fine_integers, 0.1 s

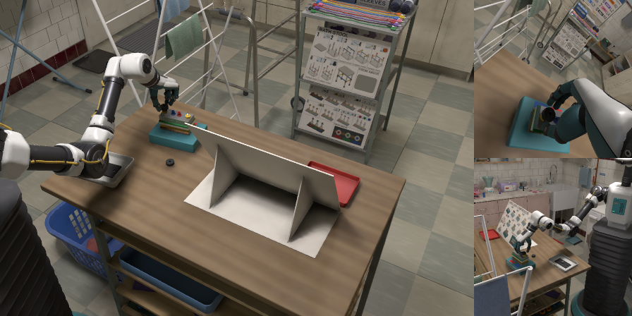R 617 -380 134, 0 1 -100, 89 -45 -1, 31, tips 15 24 124, 24 70 125, 7 70 125, -10 39 63, -22 39 56. Base. Camera -614 -804 993, 75 11 -65, 14 -99 -1
61676,-37954,13383,-26691,-16362,-79,3134,1505,2362,12413,2381,6965,12500,658,7027,12469,-968,3936,6257,-2193,3939,5637,0,0,0

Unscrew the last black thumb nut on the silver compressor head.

61686,-37942,13284,-30173,-8514,75,3144,1485,2338,12414,2380,6973,12498,657,7042,12465,-966,3906,6395,-2093,3939,5837,-8,-4,0
